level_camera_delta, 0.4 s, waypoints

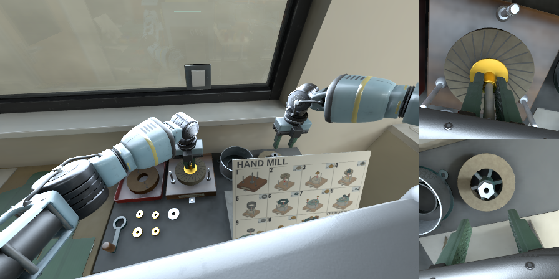R 292 473 446, 1 100 -2, 100 -1 10, 51. L -80 548 401, 0 100 0, 100 0 9, 17. Base. Head -12 45. Camera 1435, 0 71 71, 100 0 0

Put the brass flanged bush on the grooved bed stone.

R500500500 L500500500500500500516 B500500500 E500500
